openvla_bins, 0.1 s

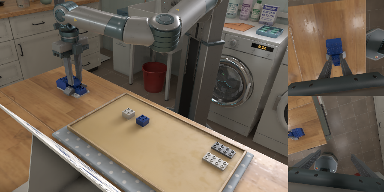R -398 -422 1157, -4 85 53, -45 -49 75, 128. L -273 -63 973, -4 85 53, 59 -41 69, 31. Base. Camera 1390, 4 -85 -53

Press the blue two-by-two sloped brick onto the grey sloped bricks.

128 128 128 128 128 128 255 128 128 129 128 128 128 35 128 128 128
